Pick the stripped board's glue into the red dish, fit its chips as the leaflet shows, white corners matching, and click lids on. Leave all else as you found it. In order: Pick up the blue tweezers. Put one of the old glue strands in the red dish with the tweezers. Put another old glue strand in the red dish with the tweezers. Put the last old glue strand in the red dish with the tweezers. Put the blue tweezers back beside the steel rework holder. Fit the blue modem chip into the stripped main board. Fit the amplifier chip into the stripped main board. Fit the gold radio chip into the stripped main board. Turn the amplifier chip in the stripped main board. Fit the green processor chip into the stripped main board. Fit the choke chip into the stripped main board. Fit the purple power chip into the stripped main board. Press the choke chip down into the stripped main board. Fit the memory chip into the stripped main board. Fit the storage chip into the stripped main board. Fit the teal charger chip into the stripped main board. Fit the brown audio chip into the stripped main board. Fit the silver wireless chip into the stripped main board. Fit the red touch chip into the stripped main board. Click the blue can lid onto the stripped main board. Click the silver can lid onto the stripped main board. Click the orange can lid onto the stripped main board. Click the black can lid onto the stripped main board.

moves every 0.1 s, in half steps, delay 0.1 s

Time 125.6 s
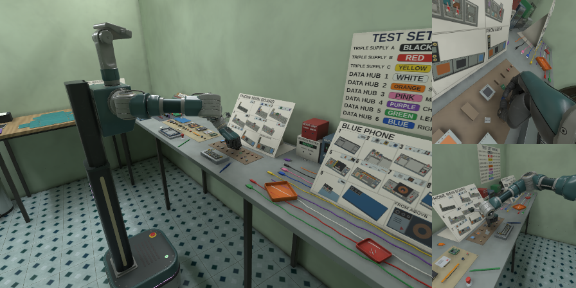C523 R517634548507600500575495435000t517535606i519556608m507543570r490541563l478540556e487557487

R484480501500550500500m500500501
R478488499500562500500e500508545
R476494499498566501500e499490548
R473496498498566501500e500474552
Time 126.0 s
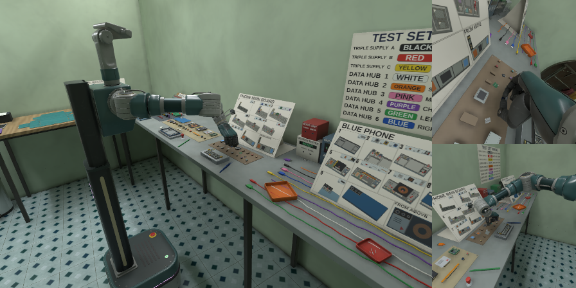C523 R514631547506600498545496411000t517535606i519556608m507543571r490540563l478540557e487557495

R473496498500566500500
R475496497500566500500e497482537
R475500494500566500500
R477496498500566500500
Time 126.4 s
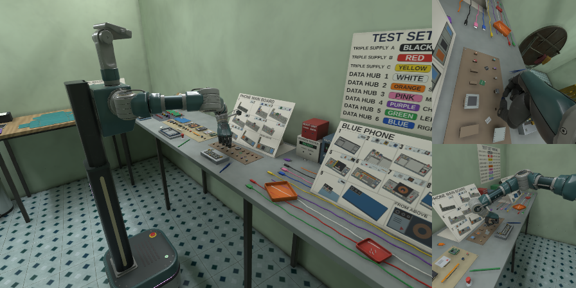C523 R509631547505600496506496400000t517535606i519556608m507543571r490540563l478540557e487554500

R473500498500566500500e500506514
R476498499500566500500e499502510
R476496499500564500500
R476498496501564502500
